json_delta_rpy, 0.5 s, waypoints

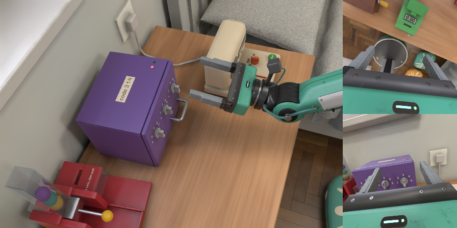R 588 -688 1037, 97 -14 21, -14 -99 0, 87. L 550 -64 1171, 0 0 -100, 0 -100 0, 110. Camera 504 -225 1640, 19 -50 -84, -98 -15 -13

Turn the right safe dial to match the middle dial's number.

{"right": {"position": {"x": -2.2, "y": 0.5, "z": 9.1}, "rotation": {"roll": 0.0, "pitch": 0.1, "yaw": 0.0}, "grip": 1.00}, "left": {"position": {"x": 0.4, "y": -0.8, "z": -0.3}, "rotation": {"roll": -0.1, "pitch": -0.1, "yaw": 0.0}}}
